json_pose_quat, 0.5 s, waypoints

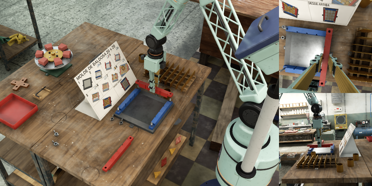R 641 -104 106, 0 1 -100, 1 -100 -1, 24. Base. Camera -54 1171 1403, 39 -62 -68, -85 -53 0
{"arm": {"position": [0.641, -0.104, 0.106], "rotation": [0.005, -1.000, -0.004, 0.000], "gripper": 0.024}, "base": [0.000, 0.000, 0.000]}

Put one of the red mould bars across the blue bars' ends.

{"arm": {"position": [0.641, -0.105, 0.097], "rotation": [-0.001, -1.000, -0.002, 0.000], "gripper": 0.010}}
